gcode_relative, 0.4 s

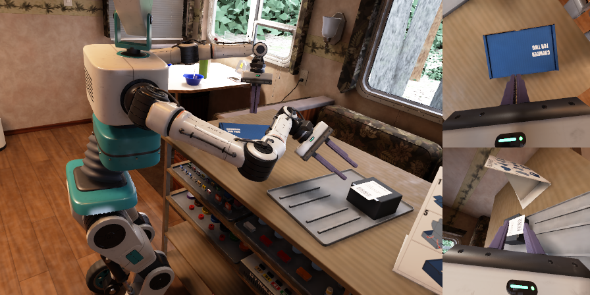R 631 -451 144, 55 -70 -45, -64 0 -77, 40. L 614 85 141, -9 -23 -97, -94 35 0, 4. Base. Camera -179 -1020 628, 45 77 -45, 88 -46 11

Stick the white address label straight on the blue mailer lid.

T1 G91 G1 X5.3 Y-7.5 Z-12.5 A0.0 B0.0 C-0.6 S40.0
T2 G91 G1 X0.0 Y0.0 Z0.0 A0.0 B0.0 C0.0 S7.0
